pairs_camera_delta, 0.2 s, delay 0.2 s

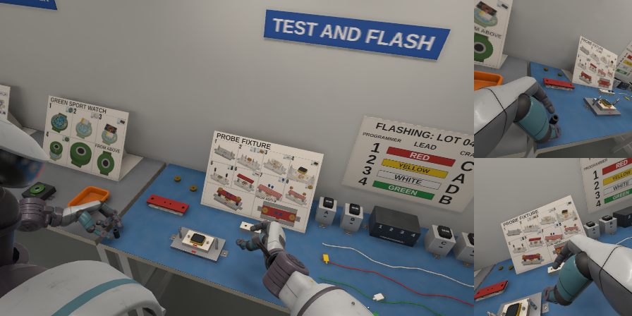R 35 239 905, -63 18 75, 64 -44 63, 29, tips 22 24 153, 22 92 155, 8 54 92. L -431 250 1021, 72 67 17, -32 55 -77, 16, tips 21 -32 154, 23 -84 155, 9 -54 93. Camera 858, 4 -80 -59

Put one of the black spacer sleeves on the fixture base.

R: position x=+0 y=+0 z=+0 thumb thumb_x=+0 thumb_y=+1 thumb_z=+0 index index_x=+0 index_y=+0 index_z=+0 middle middle_x=+0 middle_y=+0 middle_z=+1 | L: position x=+2 y=+1 z=+0 rotation rx=+0.1 ry=-0.2 rz=+0.0 grip=-1 thumb thumb_x=+0 thumb_y=-3 thumb_z=+0 index index_x=+0 index_y=+1 index_z=+0 middle middle_x=+0 middle_y=+1 middle_z=-1
